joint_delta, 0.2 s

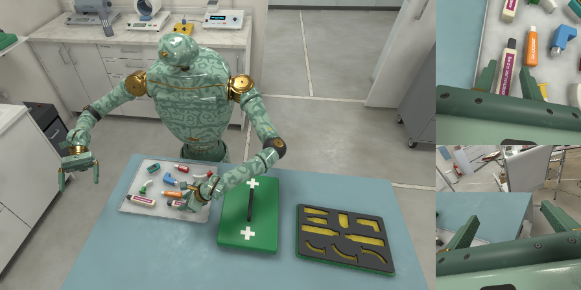R joints 28 59 -9 117 -131 37 -3, 616 -312 163, 88 41 -23, 42 -91 0, 110. L joints 83 34 -73 85 -95 76 -75, 569 56 40, -6 -68 -73, -100 8 1, 42. Torso joints 203. Base. Camera 1087 321 931, -68 -14 -72, -16 99 -4

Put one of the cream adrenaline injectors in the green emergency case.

R500500500500501499499500 L489498498495497490495500 B500500500
